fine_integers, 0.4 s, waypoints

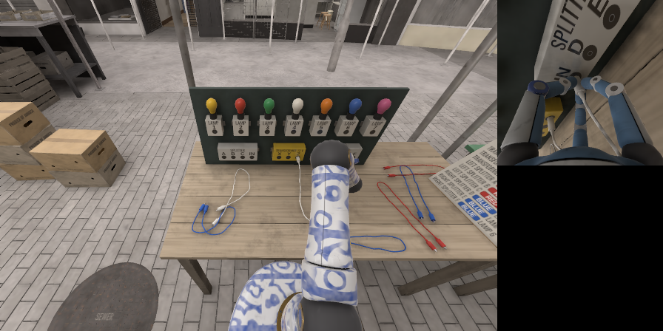R 709 -242 102, 91 0 -41, -41 1 -91, 10, tips 0 -14 144, 8 6 145, -13 8 145. Base. Head 0 46. Camera 18 151 775, 70 0 -72, 0 -100 0
70872,-24234,10168,-15006,15239,-9759,974,0,-1374,14440,792,554,14511,-1271,834,14506,0,0,0,10,7989

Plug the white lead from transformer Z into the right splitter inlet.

72011,-24142,10066,-15126,15363,-9650,2084,0,903,13032,-2200,-1270,11816,1814,-1100,12013,-7,-1,-1,15,7989
